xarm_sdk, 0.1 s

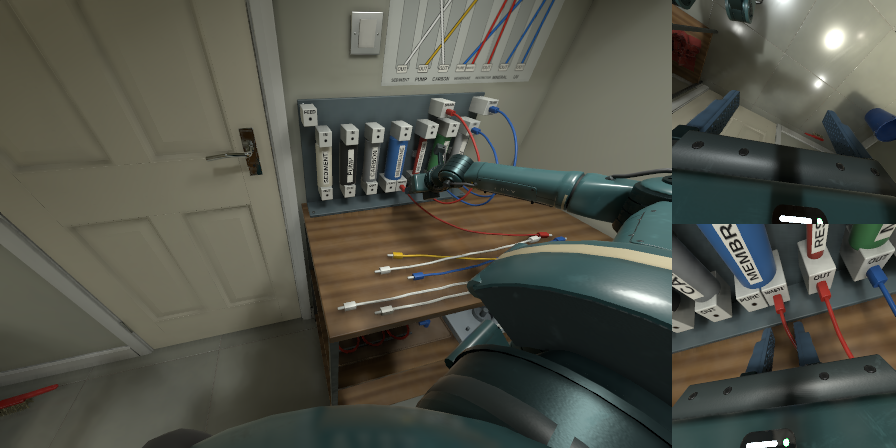R 493 -614 101, 70 -30 -65, -40 -92 -1, 27. L 301 378 210, 0 0 -100, 1 100 0, 110. Base. Head -34 38. Camera 101 -48 461, 65 -44 -61, -56 -83 0
right.set_servo_cartesian([493.1, -613.6, 101.4, -179.0, -49.2, -24.5])
right.set_gripper_position(206)
left.set_servo_cartesian([300.8, 378.4, 209.6, -179.7, 0.1, 179.6])
left.set_gripper_position(850)
base.move(0.0, 0.0, 0.0)
head.move(-33.9, 37.9)

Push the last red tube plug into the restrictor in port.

right.set_servo_cartesian([447.8, -597.3, 105.3, -179.0, -48.9, -32.9])
left.set_servo_cartesian([300.9, 378.5, 209.7, -179.7, 0.1, 179.6])
base.move(0.0, 0.1, 0.0)
